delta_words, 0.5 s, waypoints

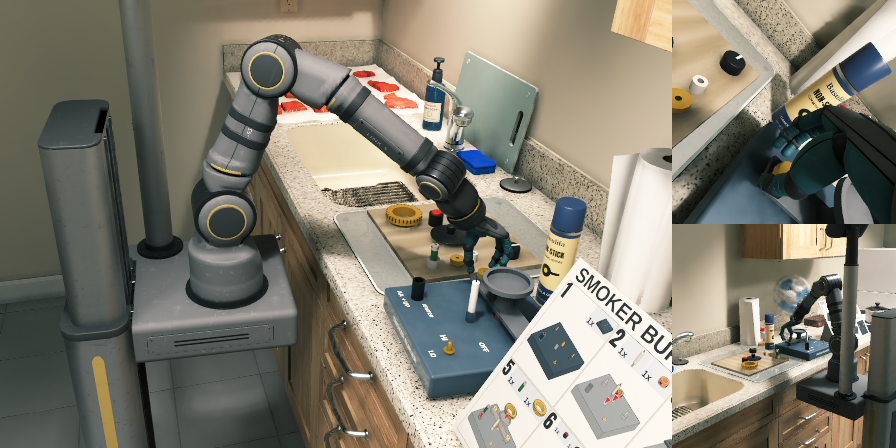R 282 612 999, 0 100 0, 97 0 23, 30, tips 12 17 105, 20 60 105, 5 60 105. Base. Camera 1611, 2 47 88, 100 -4 0

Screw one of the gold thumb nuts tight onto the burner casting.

R near 18 ccw 7 open 2t500500500i500502500m500501500 B500500500
